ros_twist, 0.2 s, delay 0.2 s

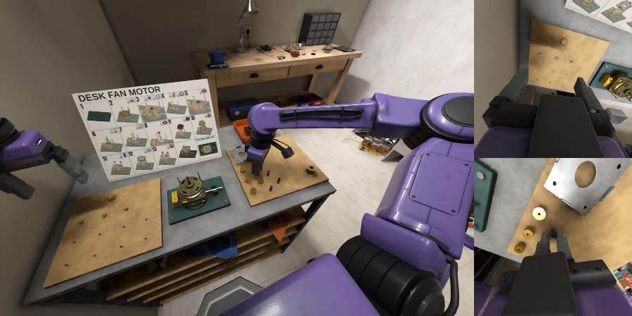R 435 -242 40, 0 0 -100, 65 -76 0, 18. L 478 269 178, 0 0 -100, 0 -100 0, 94. Base. Head -23 46. Camera 125 -32 477, 64 -27 -72, -39 -92 0

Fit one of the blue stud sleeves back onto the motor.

right_twist: {linear: {x: 0.002, y: -0.001, z: 0.000}, angular: {x: 0.00, y: 0.00, z: 0.00}}
right_gripper: {position: 0.018}
left_twist: {linear: {x: 0.000, y: 0.000, z: 0.000}, angular: {x: 0.00, y: 0.00, z: 0.00}}
left_gripper: {position: 0.094}
cmd_vel: {linear: {x: 0.000, y: 0.000}, angular: {z: 0.00}}
head: {pan: 0.00, tilt: 0.00}
